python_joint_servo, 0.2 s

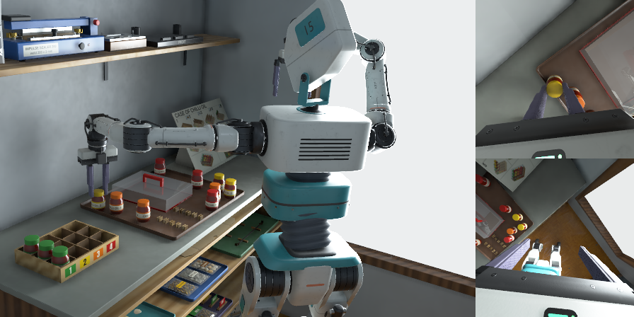R joints 147 8 -122 67 -32 99 -134, 436 -63 1278, 0 0 -100, 0 -100 0, 128. L joints 80 93 -88 73 92 -83 1, 327 674 924, 0 0 -100, 36 -93 0, 40. Torso joints 393. Base. Camera -1414 636 1679, 91 -25 -33, -23 -97 8
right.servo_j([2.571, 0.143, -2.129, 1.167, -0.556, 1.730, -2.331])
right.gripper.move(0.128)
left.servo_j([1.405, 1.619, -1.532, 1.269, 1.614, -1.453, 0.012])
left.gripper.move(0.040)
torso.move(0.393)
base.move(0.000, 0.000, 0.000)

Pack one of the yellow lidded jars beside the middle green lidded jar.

right.servo_j([2.572, 0.144, -2.129, 1.168, -0.556, 1.730, -2.331])
left.servo_j([1.412, 1.622, -1.520, 1.271, 1.608, -1.471, 0.013])
left.gripper.move(0.030)
